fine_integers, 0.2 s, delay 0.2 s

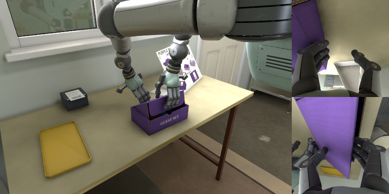R 479 85 121, 16 17 -97, -99 4 -16, 67, tips 0 -43 145, 23 42 146, 0 42 147, -23 41 147. L 639 103 73, -2 -37 -93, 100 -5 0, 59, tips 0 39 145, 23 -38 147, 0 -37 147, -23 -38 147. Base. Camera -101 609 544, 72 -52 -46, -60 -80 -2
47850,8486,12110,-20224,20850,88,6650,0,-4266,14492,2303,4186,14647,0,4154,14676,-2303,4104,14665,63878,10258,7319,20655,19692,-3961,5909,0,3933,14486,2303,-3779,14700,0,-3746,14669,-2303,-3754,14683,0,0,0

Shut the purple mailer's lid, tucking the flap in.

47142,8556,11079,-20121,20706,-174,7040,0,-4593,14478,2303,3980,14649,0,4352,14576,-2303,4339,14664,64208,10593,7701,20572,19743,-3792,5582,0,3633,14486,2303,-3655,14637,0,-3646,14669,-2303,-3654,14683,-2,-4,0
